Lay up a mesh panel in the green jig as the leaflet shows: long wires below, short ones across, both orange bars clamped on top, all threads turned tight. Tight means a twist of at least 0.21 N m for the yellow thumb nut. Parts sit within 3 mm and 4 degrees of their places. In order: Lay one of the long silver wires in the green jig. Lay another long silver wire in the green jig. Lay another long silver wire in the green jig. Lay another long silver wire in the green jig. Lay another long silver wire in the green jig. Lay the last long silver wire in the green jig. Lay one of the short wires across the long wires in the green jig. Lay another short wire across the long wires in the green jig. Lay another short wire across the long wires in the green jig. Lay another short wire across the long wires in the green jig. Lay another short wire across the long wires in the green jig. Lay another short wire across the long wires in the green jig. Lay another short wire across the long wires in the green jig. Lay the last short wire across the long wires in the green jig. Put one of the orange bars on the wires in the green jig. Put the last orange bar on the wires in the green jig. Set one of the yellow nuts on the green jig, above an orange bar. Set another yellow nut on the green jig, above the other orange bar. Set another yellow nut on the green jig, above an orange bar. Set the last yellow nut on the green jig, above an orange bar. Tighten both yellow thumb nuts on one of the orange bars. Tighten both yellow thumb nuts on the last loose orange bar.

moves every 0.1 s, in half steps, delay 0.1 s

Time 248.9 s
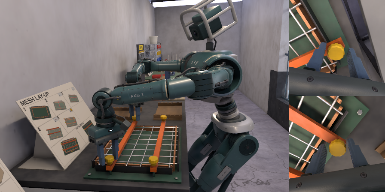C513 R484595538500600500430500572043e499534611 L468597427500600500433500426043e542533427

R500500500500436500500 L502500499500436500500
R500500500500478500500 L500500500500478500500
hold
R500500500500500500500
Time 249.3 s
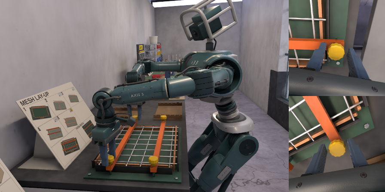C513 R484595538500600500408500540043e499535611 L468597427500600500467500406043e542532427

R500500500500500500460 L500500500500500500460
R500500500500500500460 L500500500500500500460
R500500500500500500462 L500500500500500500460
L499500498500500500466
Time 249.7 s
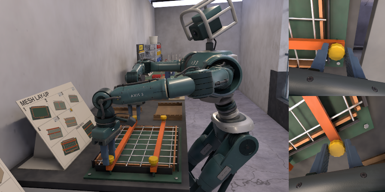C513 R484595538500600500408500540031e499535611 L468597428501600500467500406031e542532427

hold
hold
R502500499500508500500 L499500496500508502500
R502500499500546500500 L499500496500546502500
R502500499500586500500 L499500496498586501500
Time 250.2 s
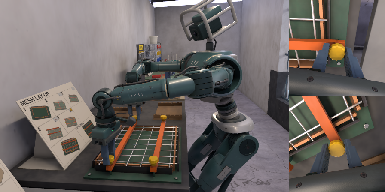C513 R484595538500600500409500542031e499535611 L468597428500600500464501407031e542532427

R502500499500606500500e500488498 L499500496498606501500
R502500499500612500500 L499500496500612502500
R502500499500610500500 L499500496500612502500e500498500
R502500499500612500500 L497500495500612502500
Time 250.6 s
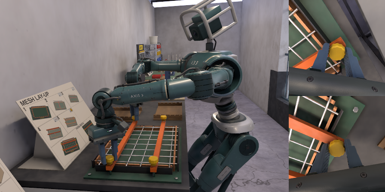C513 R484595538500600500468500595031e499533611 L468597428501600500408501462031e542533427

R502500499500612500500 L497500495499612504500
R502500499500612500500 L497500495499612504500
R502500499500612500500 L497500495499610504500e502498499
R503500497500612500500 L497500495499610504500
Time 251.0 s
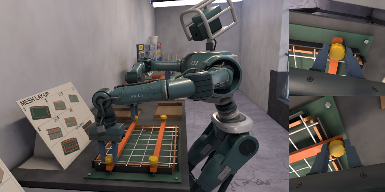C513 R484595538500600500548500588031e499532611 L468597428501600500409501542031e542533427

R503500497500612500500 L497500495499612504500
R503500497500610500500 L497500495499612504500
R501500496500610500500 L497500497499612504500e502496499
R501500496500612500500 L497500497500612502500
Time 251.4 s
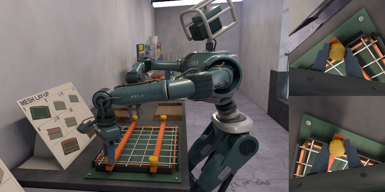C513 R484595538500600500597500525031e499531611 L468597428501600500469501595031e543533427

R501500496500612500500 L497500497500612502500
R501500496500610500500 L497500497500612502500
R501500496500612500500e501488496 L497500497500612502500
R501500496500612500500 L497500497500612502500
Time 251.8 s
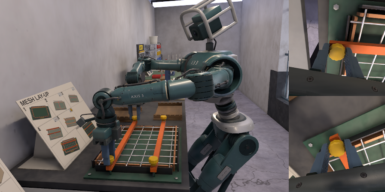C513 R484595538500600500584500446031e499530611 L468597428501600500548500588031e543534426

R500500498500612500500 L497500497500612502500e500500500
R500500498500612500500 L497500497500612502500
R500500498500612500500 L497500497500612502500
R500500498500612500500 L497500497500614502500e500500500
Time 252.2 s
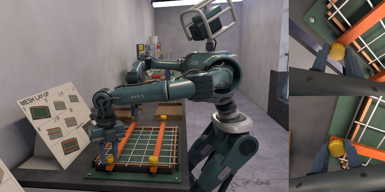C513 R484595538500600500517500401031e499528610 L468597428501600500597499524031e543535426

R500500498500610500500 L499500498500612502500
R500500498500610500500e501486494 L499500498500610502500
R500500498500610500500 L499500498500612502500
R500500498500610500500 L499500498501612502500e498500500
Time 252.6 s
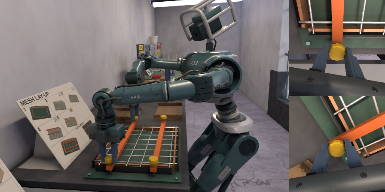C513 R484595538500600500439500421031e499526610 L468597428501600500583499445031e543535426

R500500498500610500500 L499500498501610502500
R500500500500602500500 L499500498500602502500
R500500500500564500500 L499500498500564502500
R500500500500524500500 L499500498501524502500
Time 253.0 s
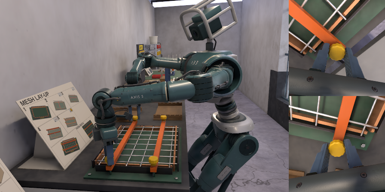C513 R484595538500600500401500484031e500524609 L468597428501600500522500402031e542535427

hold
hold
R500500498500500500512 L499498496500500502512
hold
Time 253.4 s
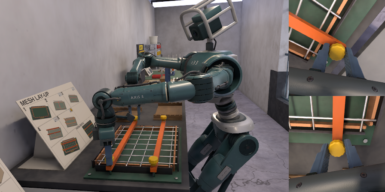C513 R484595538500600500401500489031e500524609 L468597428501600500518500402031e543535426

R500500500 L499500498
L500500502502498500500
R500500502500492500500 L500500502502492500500
R500500500500454500500 L500500500500454500500e502494500
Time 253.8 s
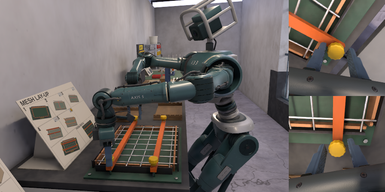C513 R484595537500600500401500488043e500524609 L468597427500600500519500402043e543535426

R500500500500414500500 L500500500500412500500
R500500500500394500500 L500500502500394500500
R500500500500390500500 L500500500502392499500e498498501
R500500500500390500500 L500500500502390499500
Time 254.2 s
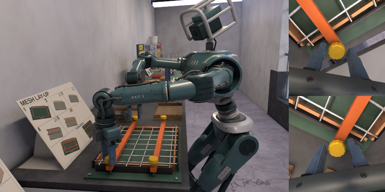C513 R484595538500600500427500432043e499527610 L468597427500600500573500432043e543535426

R500500500500390500500 L500500500500390500500
R500500500500390500500 L500500500500388500500e500496500
R500500500500390500500 L500500500500390500500
R500500500500390500500 L500500500500390498500
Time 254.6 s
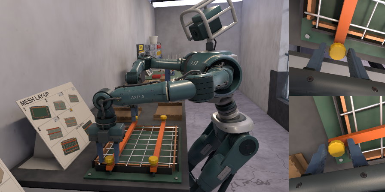C513 R484595537500600500500500400043e499529610 L468597427500600500600500507043e543534426

R500500500500390500500 L500500500502390499500
R500500500500388500500 L500500500502390500500e500492500
R500500500500388500500 L500500500500388500500
R500500500500390500500 L500500500500388498500
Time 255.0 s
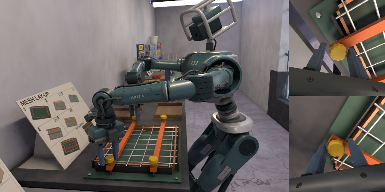C513 R484595537500600500574500432043e499530610 L468597427500600500563500578043e543533426

R500502500500390500500 L500500500500390498500
R500500500500390498500 L500500500500390500500
R500500500500390498500 L502500500502390500500e502498499
R500500500498390500500 L500500500502390500500
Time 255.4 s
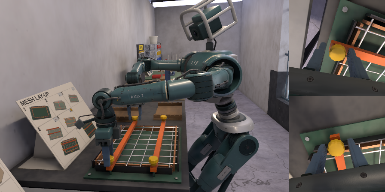C513 R484595538500600500600500507043e499532610 L468597427500600500486500599043e543534426

R500500500498388500500 L500500500500388500500
R500500500500390500500e500498500 L500500500500390498500e500496502
R500500500500390500500 L500500500502390499500
R500500500500390500500 L500500500502390500500
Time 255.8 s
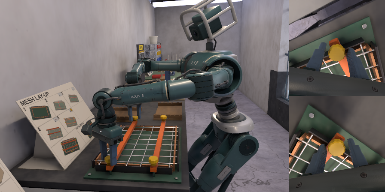C513 R484595538500600500570500572043e499533611 L468597427500600500424500565043e543534427

R500500500500390500500 L500500500500390500500e500496500
R500500500500390500500 L500500500500390500500
R500500500500390500500 L500500500500390500500
R500500500500390500500 L500502500500390500500e502496500
